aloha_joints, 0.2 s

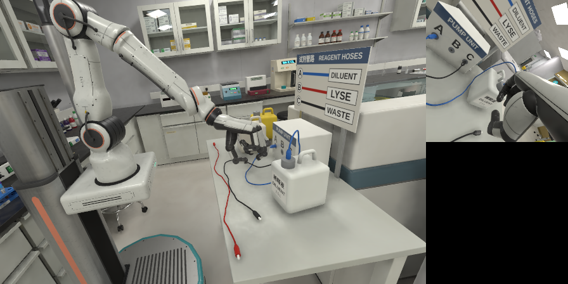R joints 14 0 137 65 -16 -66, 567 -175 168, 13 -31 -94, 95 -23 21, 13, tips 24 43 154, 25 91 157, 9 62 105, -14 57 94, -30 55 85. Torso joints 519. Base. Camera 370 -725 495, 11 92 -38, 98 -17 -11
[0.243, 0.003, 2.383, 1.135, -0.286, -1.148, 0.09, 0.024, 0.043, 0.154, 0.025, 0.091, 0.157, 0.009, 0.062, 0.105, -0.014, 0.057, 0.094, -0.030, 0.055, 0.085, 0.519, 0.000, 0.000, 0.000]

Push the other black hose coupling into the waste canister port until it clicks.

[0.312, 0.016, 2.395, 0.786, -0.217, -0.996, 0.09, 0.024, 0.042, 0.154, 0.024, 0.091, 0.157, 0.009, 0.062, 0.105, -0.014, 0.057, 0.093, -0.030, 0.055, 0.085, 0.519, 0.000, 0.000, 0.001]
